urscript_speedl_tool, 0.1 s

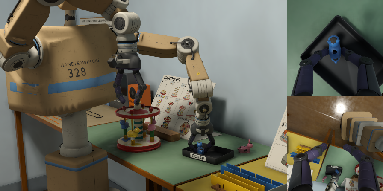R -52 245 1236, 0 100 0, -79 0 62, 37, tips 0 -27 145, 0 27 146. L 223 553 1648, 0 93 38, 100 0 -1, 23, tips 0 20 146, 0 -20 146. Base. Camera 1356, -1 18 98, 100 3 0

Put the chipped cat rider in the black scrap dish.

speedl(in_tool([0.000, 0.000, 0.000, 0.00, 0.00, 0.00]), a=5) # right
rq_move(179) # right
set_thumb([0.000, 0.000, 0.000]) # right
set_index([0.000, 0.000, 0.000]) # right
speedl(in_tool([0.000, 0.000, 0.000, 0.00, 0.00, 0.00]), a=5) # left
rq_move(235) # left
set_thumb([0.000, 0.070, 0.020]) # left
set_index([0.000, -0.070, 0.020]) # left
set_base([0.000, 0.000, 0.00])
